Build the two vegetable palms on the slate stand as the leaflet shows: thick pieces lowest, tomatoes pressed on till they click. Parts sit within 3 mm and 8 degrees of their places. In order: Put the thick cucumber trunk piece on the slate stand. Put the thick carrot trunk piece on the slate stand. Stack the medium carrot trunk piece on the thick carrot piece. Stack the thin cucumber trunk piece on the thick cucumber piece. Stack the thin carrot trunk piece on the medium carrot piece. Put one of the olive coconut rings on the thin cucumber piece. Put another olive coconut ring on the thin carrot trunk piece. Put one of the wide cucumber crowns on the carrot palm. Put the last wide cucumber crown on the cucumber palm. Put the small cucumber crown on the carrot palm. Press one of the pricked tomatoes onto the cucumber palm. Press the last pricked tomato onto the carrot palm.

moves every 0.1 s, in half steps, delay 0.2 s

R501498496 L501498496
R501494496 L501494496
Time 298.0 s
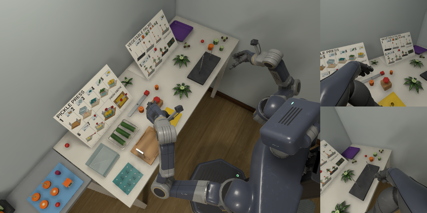C561 R593716435432572513540522589096t515488623i521606624m504606625r487607622l472604602e668732400 L494714360530583548573512433096t515512623i521394624m504394625r487393622l472396602e492743279

R501480498e499482502 L501482498e500484500
R501466498e499466502 L501466498e500468500
R501454496e499456504 L501454496e499456502
R502450494e496454505 L501452496e499454504
R501452496e497454503 L501454496e499456502
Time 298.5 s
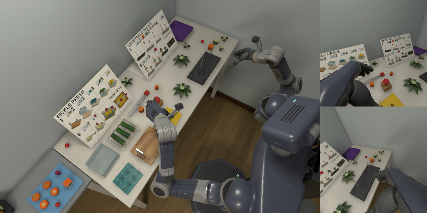C561 R593709435432572513540522589096t515488623i521606624m504606625r487607622l472604602e668726400 L494707360530583548573512433096t515512623i521394624m504394625r487393622l472396602e491736279

R501458498e499458502 L501458496e500460500
R501462498e500462500 L501462496e501464498
R501460496e500462500 L501460496e500462500
R501460496e499462502 L501460496e500462500
R501468496e499468498 L501468498e502470499
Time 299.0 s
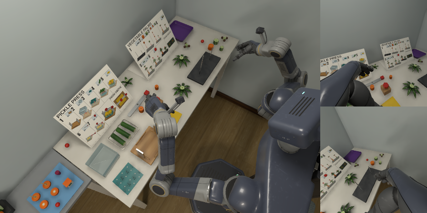C561 R593699435432572513540522589096t515488623i521606624m504606625r487607622l472604602e668716401 L494697360530583548573512433096t515512623i521394624m504394625r487393622l472396602e491727279

R501484496e499484496 L499484498e504484495
Re499498498
L501500496
hold
hold
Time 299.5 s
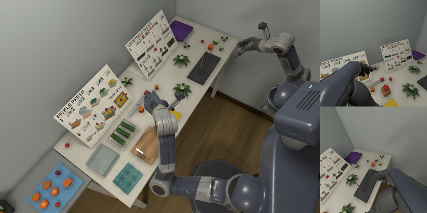C561 R593694435432572513540522589096t515488623i521606624m504606625r487607622l472604602e668710400 L494691360530583548573512433096t515512623i521394624m504394625r487393622l472396602e492721278

hold
B503496496
B509488489
B517478480
R501504511 B524468472
B529460465
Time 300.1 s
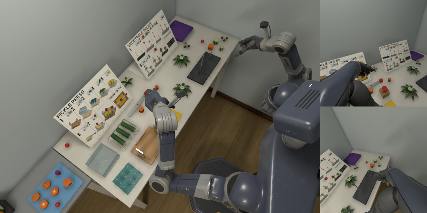C561 R597693439432572516543521588096t515488623i521606624m504606625r487607622l472604602e671710404 L495691368532582548571513431096t515512623i521394624m504394625r487393622l472396602e491721288

B533454460
B535450457
B536449456
B535450456
B533453458
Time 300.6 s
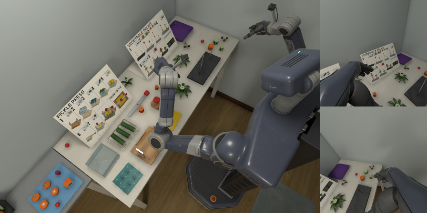C561 R620694472435572525556522580096t515488623i521606624m504606625r487607622l472604602e687710424 L508692417538583541559512420096t515512623i521394624m504394625r487393622l472396602e492720337

B530459463
B526466469
B519474477
B512483486
B505494494
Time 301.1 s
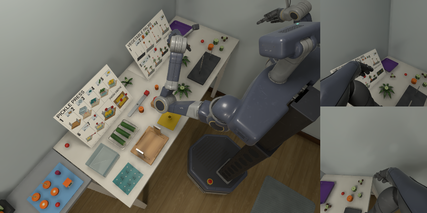C561 R643694495439572533566522572096t515488623i521606624m504606625r487607622l472604602e703710438 L525692456543583536548512413096t515512623i521394624m504394625r487393622l472396602e498720377

hold
hold
hold
hold
hold
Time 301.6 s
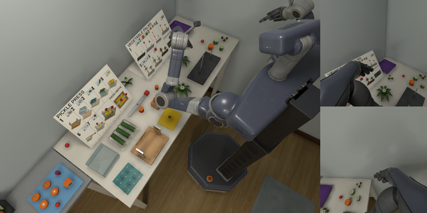C561 R644693495440572534566521572096t515488623i521606624m504606625r487607622l472604602e705710439 L526691456544582536548513413096t515512623i521394624m504394625r487393622l472396602e498721380

hold
hold
hold
hold
hold
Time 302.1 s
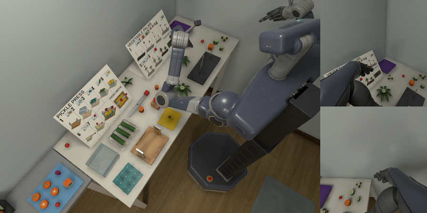C561 R645694496439572534566522571096t515488623i521606624m504606625r487607622l472604602e705710439 L527691457544583536547512413096t515512623i521394624m504394625r487393622l472396602e498720381

Li499500500m500507500r500502500
Li497500500m500533494r500520501l501508504
Li495500500m501555473r501551487l503537506
Li495500500m502550457r502562457l507561486
Lm502527461r502541448l506553460
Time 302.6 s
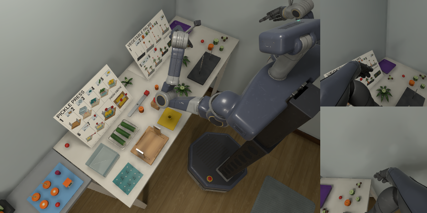C561 R645694496440572534566522571096t515488623i521606624m504606625r487607622l472604602e704710439 L527691458544583536548512413085t515512623i518395624m504430617r488419621l473409608e498720381

Lr502514463l504526456
Lm500502493r501501487l500503474
Lm500500495l500500492
Lm500500496r500500496l501499495
Rm500499500
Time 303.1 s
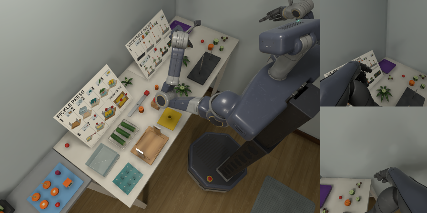C561 R645694496440572534566522571096t515488623i521606624m504606625r487607622l472604602e704710439 L527691457544583536548512413072t515512623i515395624m506457578r490460570l478461564e498720381

Ri498500500m500485500r500492501l500499501 Lr500500498l500499497
Ri496500500m500453485r500462496l502480507 Lr500500499l500500499
Ri495500500m501445465r502437471l505448498
Rm502459453r502447450l507438471
Ri498500500m502483465r502475452l505460452
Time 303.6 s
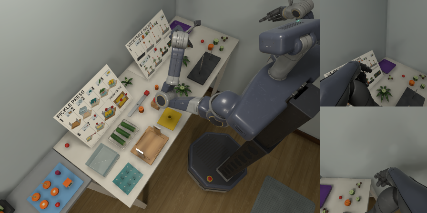C561 R645694496440572534566522571085t515488623i518605624m504571618r487580621l473591608e704710439 L527691457544583536548512413072t515512623i515395624m506457574r490460566l479461560e498720381

Rr501496474l502487464
Rl500500483
Rr500500498
Rr500500498l500501497
hold
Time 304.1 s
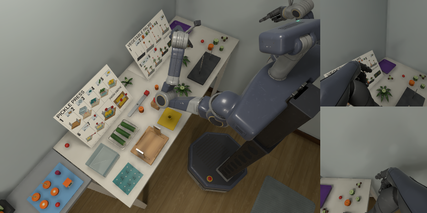C561 R645694496440572534566522571072t515488623i515606624m506543575r490540567l478538561e705710439 L527691457544583536548512413072t515512623i515395624m506457574r490460566l479461559e498720381

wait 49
R494512505t500502500i500499500 L493504502501496498500t500498500i500504501
R487528515502498499500t500510501i500491501 L484512506501490498500t500490502i500516502
R480546527505496497500t500513501i500488501 L471520513501482496500t500487501i500517501
R474562538505496497500t500515501i500485501 L461528518502476494500t500486500i500513500
R470572545505494497500t500513500i500486500e478554496 L453534520504472495500t500489500i500511500
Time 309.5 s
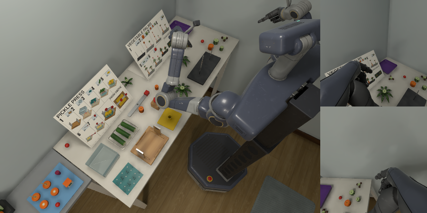C561 R644697498440572534566521572066t515491624i515602624m506543575r490540566l478539560e704713439 L525693458543582537551512415065t515509624i515401625m506457574r490460566l479461559e499721380

R468576547505494497500t500503500i500496500m500500499e478552491 L449538518504468495500t500488500i500506500
R468578547507494498500t500508500i500492500m500500498r500501498l501500498e471554492 L448542514504466495500t500493500i500505500
R468580547507494498500t500503500i500498500m500500499r500501500l501500500e471554492 L448542508504466495500t500495500i500503500
R469580549507496498500t500507500i500493500m500500499r500500499l501500499e471548492 L449544498504466495500t500496500
R469580549507496496500t500502500i499500500m500500501r500500501l500500501e469544493 L450546492504466495500t500501500i500501500
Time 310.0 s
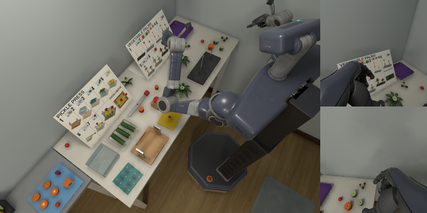C561 R634719512439572534562516577039t515509624i515583625m506543573r490540565l479539559e696730437 L510704465535579551575510434036t515489624i515419625m506457574r490460566l479461559e502731376

R467580549507494496500t500503500i500496500e469542493 L453548482506466495500t500497500i500505500m500500499
R467580549509494498500t500499500i500501500e469538493 L452550472506466495500t500498500i500501500m500500499
R468580547509494498500i500501500e470534495 L453550461504466495500t500496500i500504500
R468580547509494498500e468530501 L453554453504466495500t500499500i500498500m500500501
R469580549508494500500e467526505 L457558442505466497500
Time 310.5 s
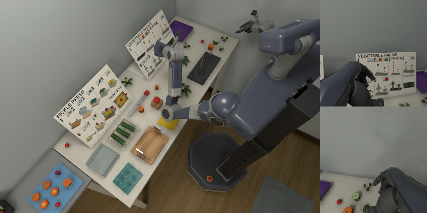C561 R625742527439571535557509582034t515512624i515580625m506543574r490540566l479539560e688741435 L496717462520575564592508462031t515485624i515423625m506457574r490460566l479461559e507743367

R469580549506494500500e468522509 L457558433505468497500
R468580547506494500500e467520513 L461556426503468497500
R468580545508496500500e466516515 L464556423503470497500
R469574541508496500500 L467556422502472499500
R471566535506496500500 L468556418502474499500
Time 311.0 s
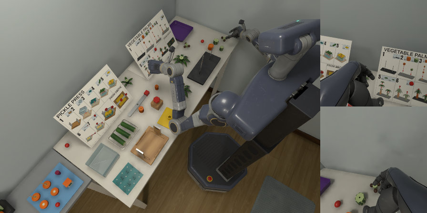C561 R616764541437569535551504586036t515512624i515581625m506543574r490540566l479539560e679747438 L483733445501572570600505493031t515485624i515421625m506457575r490460566l479461559e521757352

R478548525504498499500 L470556416502474499500
R485530515 L472554417502476499500
R494514507 L474554417501476496500
L474556417501476496500
L476556418502478499500
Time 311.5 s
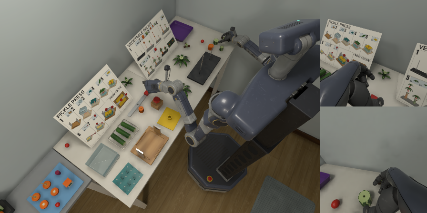C561 R609778548436568535549500587036t515511624i515581625m506543574r490540566l479539560e673749441 L474748423485570570598503517031t515485624i515421625m506457575r490460566l479461559e545765341

L476558418502478501500
L475564422502478499500
L475568428502480499500
L476566445502482499500
L479562465502482501500
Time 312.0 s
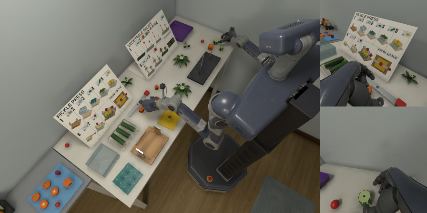C561 R609778548436568536549500587036t515511624i515581625m506543574r490540566l479539560e673749441 L466765401472569567593501537031t515485624i515421625m506457575r490460566l479461559e568765340

L484548485500486500500
L490532499
L493514502500498500500
hold
hold
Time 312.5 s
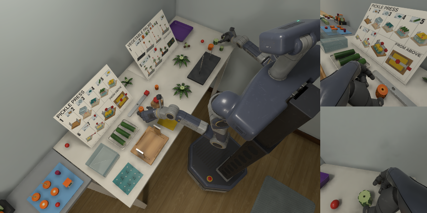C561 R609778548436568536549500587036t515511624i515581625m506543574r490540566l479539560e673749441 L462778395465568564588500547031t515485624i515421625m506457575r490460566l479461559e571765340

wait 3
R501496496 L501500496
hold
L499498496
hold
R499498498
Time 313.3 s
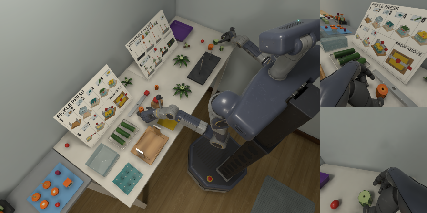C561 R610778548436568536549500587036t515511624i515581625m506543574r490540566l479539560e673749441 L462778395465568564588500548031t515485624i515421625m506457575r490460566l479461559e571765340

R498500499 L501500498
R491508504
R481518509
R476526512
R476530510t500504500i500496500
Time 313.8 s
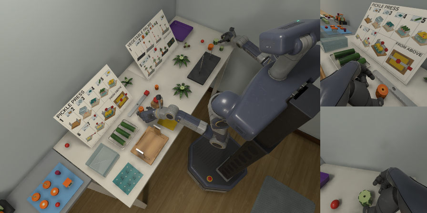C561 R608780549436568536549500587036t515511624i515581625m506543574r490540566l479539560e671749442 L461778395465568564588500548031t515485624i515421625m506457575r490460566l479461559e571765340

R486526506502500501500t500505500i500495500e486502511
R496520501t500505500i500495500
R501510498t500504500i500495500
Rt500504500i500495500
Rt500504500i500495500
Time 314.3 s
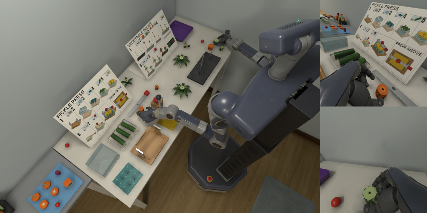C561 R604787551436568536549500587029t515516624i515576625m506543574r490540566l479539560e668750444 L461778395465568564588500548031t515485624i515421625m506457575r490460566l479461559e571765340

Rt500504500i500495500
Rt500504500i500495500
Rt500501500i500499500
Rt500505499i501495499m500500499r500500499l500500499
Rt500509498i501492498m500500497r500500497l501500497
R501496498
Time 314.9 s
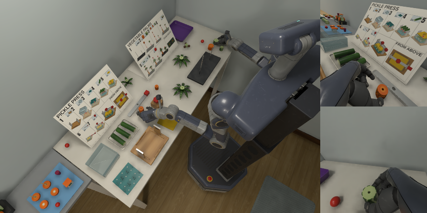C561 R604787551436568536549500587022t515520625i515571626m506543574r490540566l479539560e668750444 L461778395465568564588500548031t515485624i515421625m506457575r490460566l479461559e571765340

R501486498t500509498i500491498m500500497r500500497l501501497
R499474496m500500497r500500497l501500498
R496456484m500500497l500500498
R492438471501498498500t501508499m500500497r500500497l500500498
R484428454e518498489
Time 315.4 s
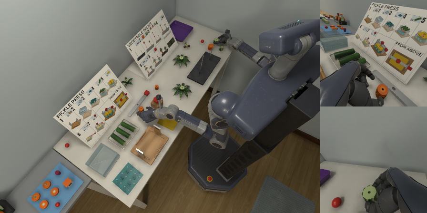C561 R604784551436568536549500587020t515522624i515570625m506543570r490540562l479540556e668750444 L461778395465568564588500548031t515485624i515421625m506457575r490460566l479461559e571765340

R480426440500498500500m500500497r500501497l500501498e515500485
R476428431e507506481
R472432425500498500500m500500497r500501498l500501498e501508484
R470438423e498508487
R469442420
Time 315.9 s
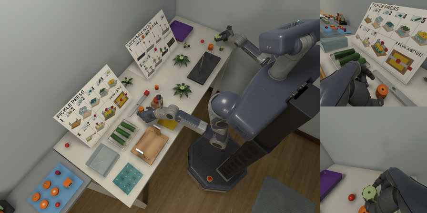C561 R599764536436568536548499588020t515521624i514570625m507543565r490541558l479541553e671751439 L461778395465568564588500548031t515485624i515421625m506457575r490460566l479461559e571765340

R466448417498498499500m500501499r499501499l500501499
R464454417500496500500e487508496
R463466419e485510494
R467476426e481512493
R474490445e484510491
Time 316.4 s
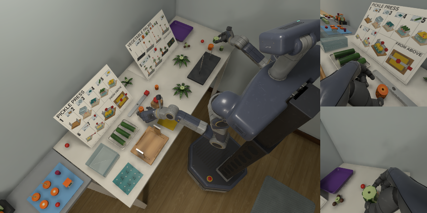C561 R590750514436568535547499588021t515521624i514570625m507544563r490542556l478542551e668754436 L461778395465568564588500548031t515485624i515421625m506457575r490460566l479461559e571765340

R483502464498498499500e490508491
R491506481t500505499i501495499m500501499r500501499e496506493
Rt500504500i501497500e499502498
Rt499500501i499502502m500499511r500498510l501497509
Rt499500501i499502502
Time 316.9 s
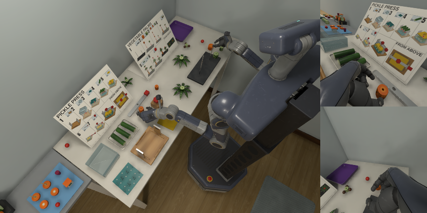C561 R585749504436569534546500589008t516530623i516561623m507545562r490542556l478542551e666756434 L461778395465568564588500548031t515485624i515421625m506457575r490460566l479461559e571765340

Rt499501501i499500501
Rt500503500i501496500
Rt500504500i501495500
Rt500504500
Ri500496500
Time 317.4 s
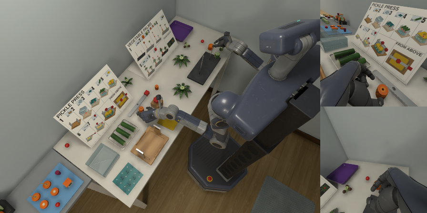C561 R585749504436569534546500589006t515532624i515561625m507544574r490540566l479539560e666756434 L461778395465568564588500548031t515485624i515421625m506457575r490460566l479461559e571765340

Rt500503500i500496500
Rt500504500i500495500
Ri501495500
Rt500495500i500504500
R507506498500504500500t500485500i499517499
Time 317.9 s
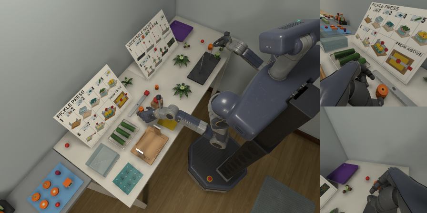C561 R585749504436569534546500589000t515538624i516554626m507544574r490540566l479539560e666756434 L461778395465568564588500548031t515485624i515421625m506457575r490460566l479461559e571765340

R513514498500510500500t500477500i499526499
R520522497499516498500t500479500i499523500
R528532498499522498500
R536544498499528498500e489518453
R542552498500530500500e490516447
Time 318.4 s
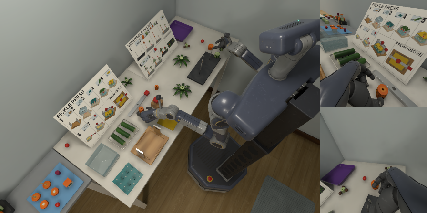C561 R588753504440570539554500584031t515515624i515579625m507544574r490540566l479539560e664759428 L461778395465568564588500548031t515485624i515421625m506457575r490460566l479461559e571765340

R544558498500530500500e497514447
R542558498502528501500e515500471
R535552500501524502500e530488498
R527544501501518502500e528488512
R516532503502514501500e515492515
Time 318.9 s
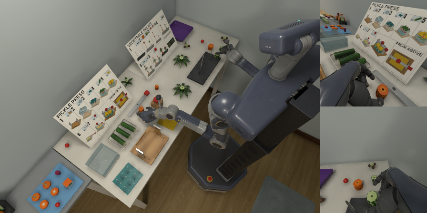C561 R600768504452569554574500567036t515511624i515581625m507544574r490540566l479539560e666760418 L461778395465568564588500548031t515485624i515421625m506457575r490460566l479461559e571765340

R507518504500510500500e502496513
R500508500e498500508
Re498502501
hold
hold
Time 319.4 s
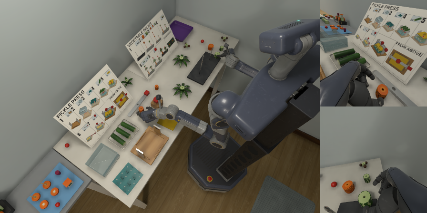C561 R603774506457568559580500559036t515511624i515581625m507544574r490540566l479539560e668759421 L461778395465568564588500548031t515485624i515421625m506457575r490460566l479461559e571765340

R493508508
R486520519
R483526522
R486528521t500505500i500496500
R490526512t500506500i500495500
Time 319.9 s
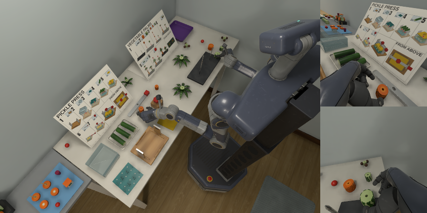C561 R600778509457569558580500560036t515511624i515581625m507544574r490540566l479539560e664760421 L461778395465568564588500548031t515485624i515421625m506457575r490460566l479461559e571765340

R497520503i500495500
Rt500504500i500495500
Rt500504500i500495500
Ri500495500
R501500498t500504500i500495500
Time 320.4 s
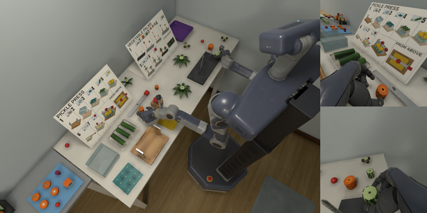C561 R599782511457568559580500560025t515518624i515574625m507544574r490540566l479539560e662761421 L461778395465568564588500548031t515485624i515421625m506457575r490460566l479461559e571765340

Rt500504500i500495500
Rt500501500i500498500
Rt500505499i501494498m500500499r500500499l500500499
Rt500508499i501491498m500500497r500500497l501500497
R501496498
R501488498t500509499m500500497r500500497l501501497
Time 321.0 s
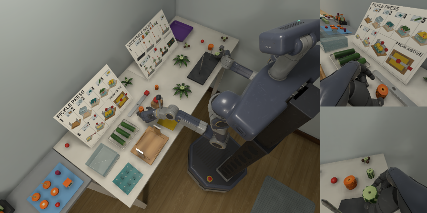C561 R599783511457568559580500560022t516520624i516570625m507544573r490540565l479539559e662761421 L461778395465568564588500548031t515485624i515421625m506457575r490460566l479461559e571765340

R501476498m500500497r500500497l501500497
R501454498502498501500i501492498m500500497l500500498
R499430498m500500497r500501497l500500498e501496519
R493412496502496501500e496492534
R486404492503494503500m500500497r500501497l500501498e493490546
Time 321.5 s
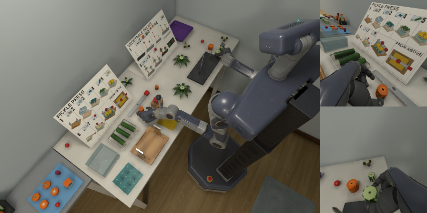C561 R598773511456568559580500560021t515521625i515570625m507544568r490540560l479539555e662761423 L461778395465568564588500548031t515485624i515421625m506457575r490460566l479461559e571765340

R477404487503494503500e489486559
R466412482502492501500m500500497r500501498l500501498e480480569
R453436474500488500500e475478564
R450462471498488499500
R463486477499490498500m500501499r500501499l500501499
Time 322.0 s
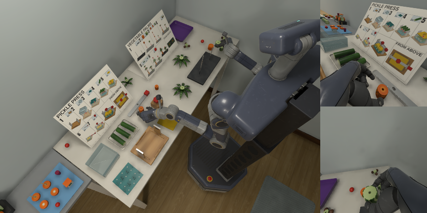C561 R590749507451567556575500566021t515521625i515570625m507544564r490542557l478541552e658756439 L461778395465568564588500548031t515485624i515421625m506457575r490460566l479461559e571765340

R479504486499492498500
hold
R499502498
hold
hold
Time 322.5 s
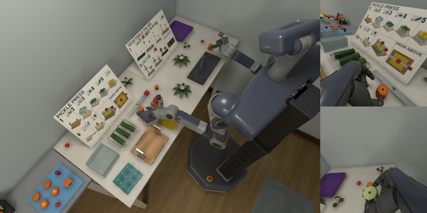C561 R584749504449568552571500570021t515521625i515570625m507545563r490543556l478542551e655756442 L461778395465568564588500548031t515485624i515421625m506457575r490460566l479461559e571765340

R502506501
R504516501
R502522501
R501524498
R501540498e510508474
R502558499e513512462
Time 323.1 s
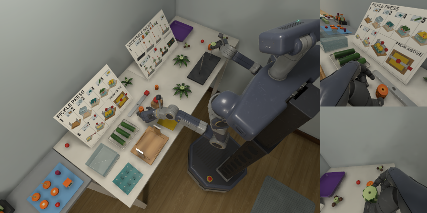C561 R584753504448568552571500570021t515521625i515570625m507545563r490543556l478542551e656757438 L461778395465568564588500548031t515485624i515421625m506457575r490460566l479461559e571765340

R502570499t501509498e511514453
R502580499e511514453
R502582499e511510462
R502576499e510506474
R502556499
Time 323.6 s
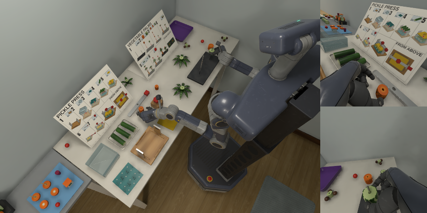C561 R584771504448568552571500570021t516521624i515569625m507545563r490543556l478542551e660761427 L461778395465568564588500548031t515485624i515421625m506457575r490460566l479461559e571765340

R502534499t501507499i500494499
R501518498t500502500i500498500
Rt500499500i500501500
R501500498t500498500i501502500
Rt500497500i500503500
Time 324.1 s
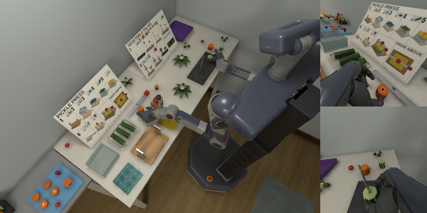C561 R584782504448568552571500570022t516520624i515570625m507545563r490543556l478542551e660761424 L461778395465568564588500548031t515485624i515421625m506457575r490460566l479461559e571765340

Rt500496500i500504500
Rt500493500i500509500m500499505r500499502l501499504
Ri500508500m500499506r500498506l500499503
Rm500500507r500500505l501498506
Rm500500506r500499503l500500503
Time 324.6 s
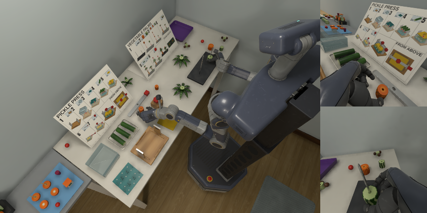C561 R584783504449568552571500570034t516513624i515579625m507544567r490541559l478541554e660761424 L461778395465568564588500548031t515485624i515421625m506457575r490460566l479461559e571765340

R505494497m499500505r500500502l500500503
R511482491500498500500r500500502l500500502
R516472488500494500500t500499500i500502500m500500502r500500502
R517470490502482501500r500500502
R520474497501472502500r500500502l501500501
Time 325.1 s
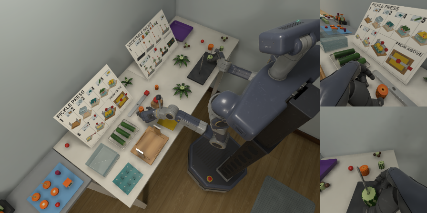C561 R586779503447568551570500572036t515511624i515582625m506544574r490541564l478540558e663760424 L461778395465568564588500548031t515485624i515421625m506457575r490460566l479461559e571765340

R524476509499468502500r500500502
R525480522499464502500r500499501l500499501
R525484534501462502500r500499501e577430537
R525490545501464502500e570422545
R520494552501464502500e557414554
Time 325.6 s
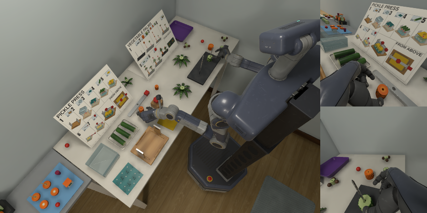C561 R591774506433567533544500590038t516511624i515583625m506544574r490540566l478539560e684746431 L461778395465568564588500548031t515485624i515421625m506457575r490460566l479461559e571765340

R517498557501462502500
R515502563499464502500
R513504564499464502500
R510508565501464502500
R510508565501464502500
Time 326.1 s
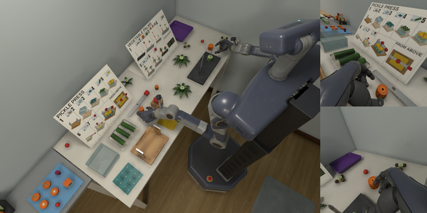C561 R596774521425565508511501599038t516511624i515583625m506544574r490540566l478539560e694719450 L461778395465568564588500548031t515485624i515421625m506457575r490460566l479461559e571765340

R506508564502464501500
R503508561502466501500
R498508549502468501500e424476553
R499508533500472500500e442510533
R497508516500480500500
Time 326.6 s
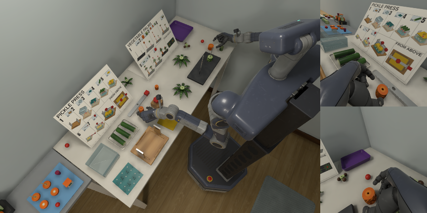C561 R597777537425564485481500598038t516511624i515583625m506544574r490540566l478539560e681698469 L461778395465568564588500548031t515485624i515421625m506457575r490460566l479461559e571765340

R499504504500488500500
hold
R499500498
hold
hold
